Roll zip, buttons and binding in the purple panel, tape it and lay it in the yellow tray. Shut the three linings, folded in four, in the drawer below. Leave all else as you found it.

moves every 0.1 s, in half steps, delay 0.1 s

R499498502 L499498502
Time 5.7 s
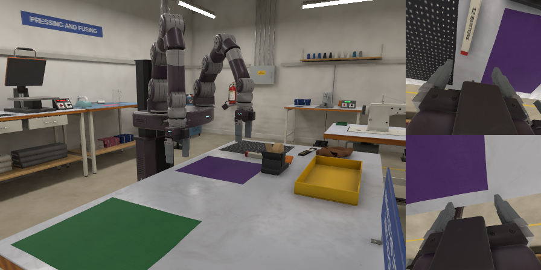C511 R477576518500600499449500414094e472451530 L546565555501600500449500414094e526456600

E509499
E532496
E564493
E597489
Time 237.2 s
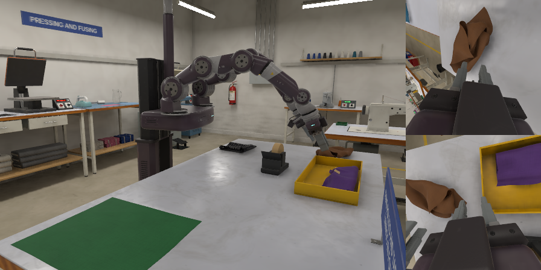C511 R626567531545589492461512409036e541481548 L634566571550581469431559542030e561472616

R507508533490476507500
R507506531489476505500
R506506529491478505500
R503502518495488504500
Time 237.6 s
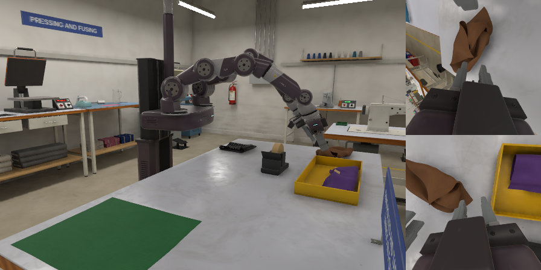C511 R628569538542591493479502402036e543484552 L634566571550581469431559542030e561472616

hold
hold
R498498501
hold
hold
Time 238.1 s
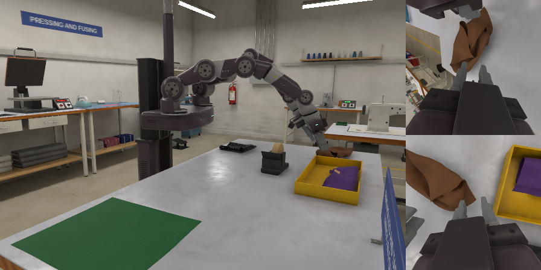C511 R629570540541591493484499401036e544486553 L634566571550581469431559542030e561472616

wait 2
R498498501500498500500 L498498499500500500492
R501502502500494500500 L496500499494502500500
R505508503501488498500 L498502499489502499500
R505512505501486498500 L498502501487504498500
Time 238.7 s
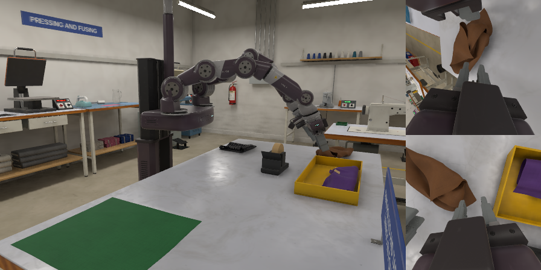C511 R630571540541591494487500401036e544486553 L634567571550580468431560540022e561472616

R508514506502484499500e512518492 L498502501482504495500e470552534
R512512507502480499500e519514493 L496502501477504494500
R511524509501476498500e514530490 L487512504473506493500e446596553
R513526509501474498500e512546490 L477526507469508492500e436620560
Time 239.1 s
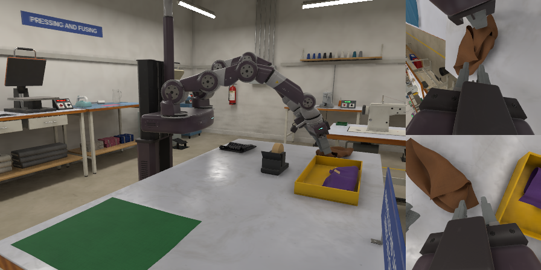C511 R632575541542591501501501400036e546490551 L636565570551576460432564536022e559476619

R512522507501474498500 L476524509466508491500
R510522507501480498500 L481516507467506493500
R507524509501486498500 L488510503474506495500
R505524505 L494510500478506496500
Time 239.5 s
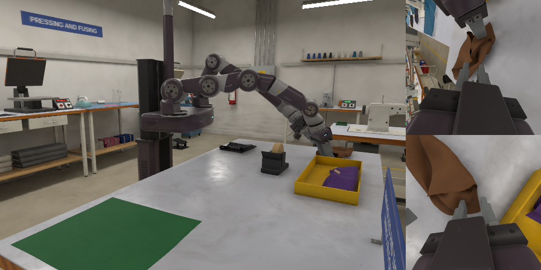C511 R635580543542590509517502402036e548500549 L633568571552563442437574524022e549496630

R504518501e502522499 L494508502484504496500e493534512
L496502501
hold
R496510501
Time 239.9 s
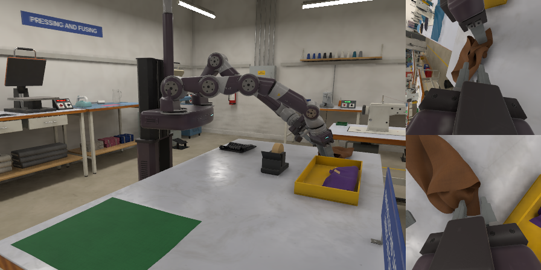C511 R636582543542590510519502402036e548504549 L632570571552556435439577518022e547503633

hold
hold
R497508505
R496508507498500501488
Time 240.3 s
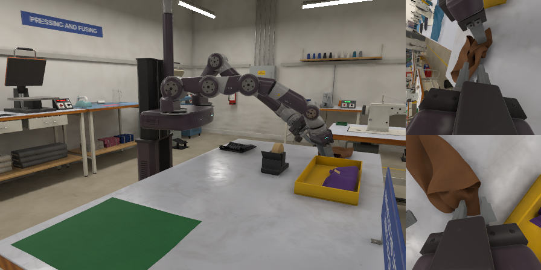C511 R636582544542590511519502402036e548504549 L632570571552556436439577518022e547503633

R495506512
R494506514498502501466
R493508512
R493508510
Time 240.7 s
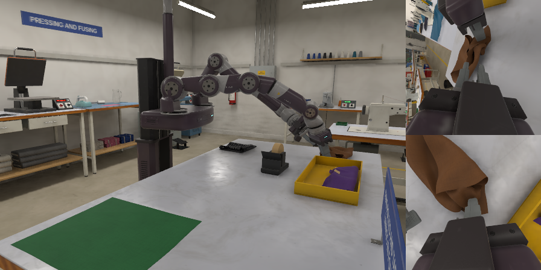C511 R636582546543590510519502402000e548502550 L632570571552556436439577518022e547503633

R493508510
hold
hold
R495508504
hold
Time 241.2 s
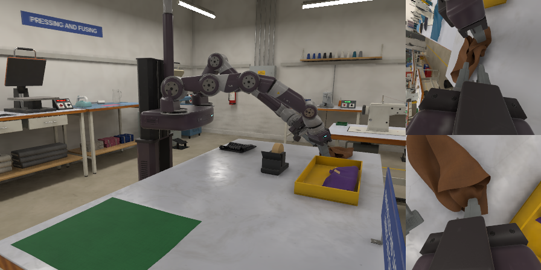C511 R636582547543590509519501402000e548501551 L632570571552556436439577518022e547503633

hold
R489486499500502500500
R479466493499504498540
R470456484499504496540
R456460477499504496535
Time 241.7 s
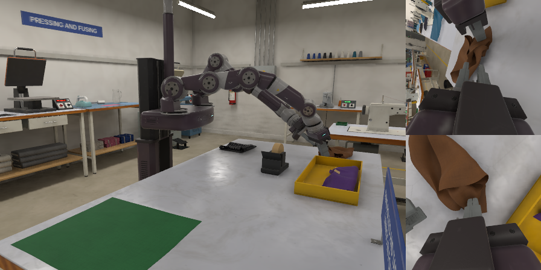C511 R634579547544590509517501402015e548495551 L633570571552556436439577518022e547503633

R449466473500506494500
R446474472501506496500
R449478473499504496500
R457482479499502496500
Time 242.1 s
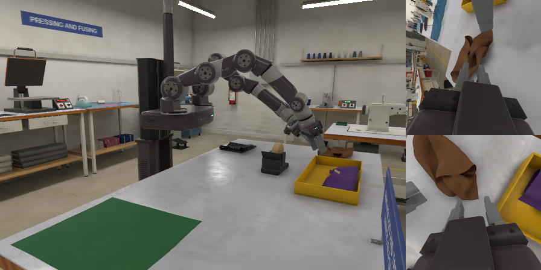C511 R624572541548588507514500401050e542479548 L632570571552556436439577518022e547503633

R473490487499502498500
R488496495
hold
hold
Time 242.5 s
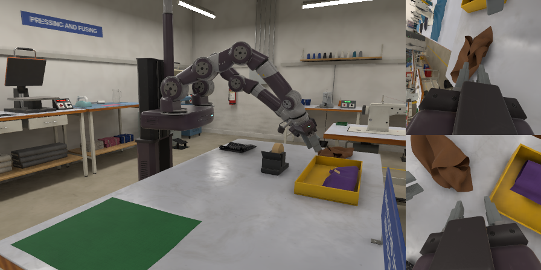C511 R618570538550587505512499401050e539473547 L632570571552556436439577518022e547503633

hold
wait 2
R498500499
hold
hold
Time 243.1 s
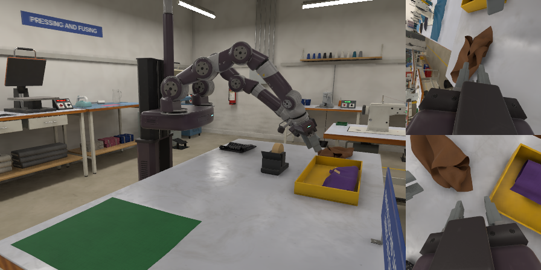C511 R618570537549587505512499401050e539473546 L632570571552556436439577518022e547503633

hold
L509502489502492499503
L520506476506484498500
L525508470508480498500
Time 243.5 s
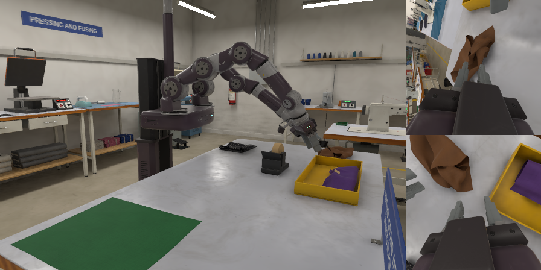C511 R618570537549587505512499401050e539473546 L634571569555557438439577517025e547504632

L523508473506482498500
L512504484504488499500
hold
hold
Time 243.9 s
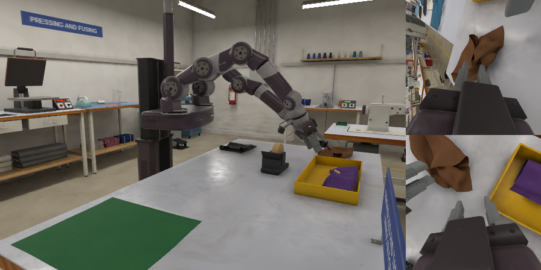C511 R618570537549587505512499401050e539473546 L638572564561558447438577513025e550505626

L498498501
hold
R498498501
L500498500
